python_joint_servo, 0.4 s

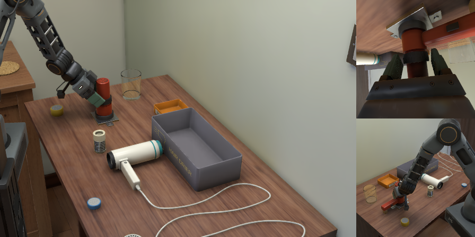R joints 36 29 126 -94 33 -39, 349 -333 86, -1 -67 -75, 100 0 0, 66. Torso joints 522. Base. Camera -1198 -422 919, 85 -11 -51, -11 -99 3
arm.servo_j([0.622, 0.505, 2.203, -1.633, 0.576, -0.688])
arm.gripper.move(0.066)
torso.move(0.522)
base.move(0.000, 0.000, 0.000)

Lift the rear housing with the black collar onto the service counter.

arm.servo_j([0.622, 0.466, 2.206, -1.563, 0.572, -0.757])
arm.gripper.move(0.072)
